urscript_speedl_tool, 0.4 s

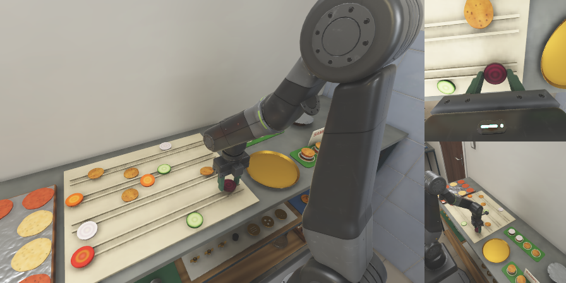R 76 548 494, 0 100 0, 87 0 49, 52. Base. Camera 601, 2 60 80, 100 -3 0

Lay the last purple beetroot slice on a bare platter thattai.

speedl(in_tool([0.055, 0.093, -0.039, 0.00, 0.00, 0.00]), a=5)
rq_move(134)
set_base([0.000, 0.000, 0.000])
